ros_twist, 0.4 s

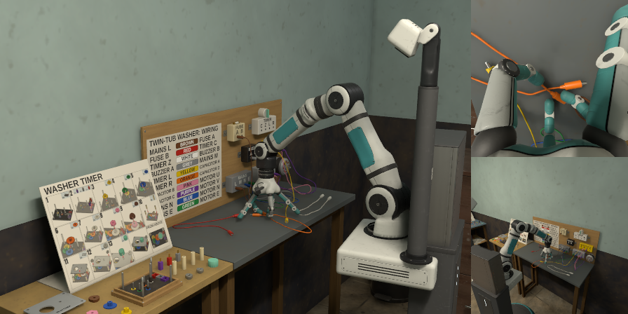R 543 -156 6, -4 6 -100, 64 -77 -7, 39, tips 0 -28 132, 113 -36 129, 16 23 132, -16 22 132, -113 -37 129. Base. Camera -268 1811 721, 42 -88 -22, -90 -43 0

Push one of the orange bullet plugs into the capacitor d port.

twist: {linear: {x: 0.000, y: 0.000, z: -0.008}, angular: {x: 0.00, y: 0.00, z: 0.00}}
gripper: {position: 0.039}
thumb: {thumb_x: 0.000, thumb_y: 0.000, thumb_z: 0.000}
index: {index_x: 0.000, index_y: 0.000, index_z: 0.000}
middle: {middle_x: 0.000, middle_y: 0.000, middle_z: 0.000}
ring: {ring_x: 0.000, ring_y: 0.000, ring_z: 0.000}
little: {little_x: 0.000, little_y: 0.000, little_z: 0.000}
cmd_vel: {linear: {x: 0.000, y: 0.000}, angular: {z: 0.000}}
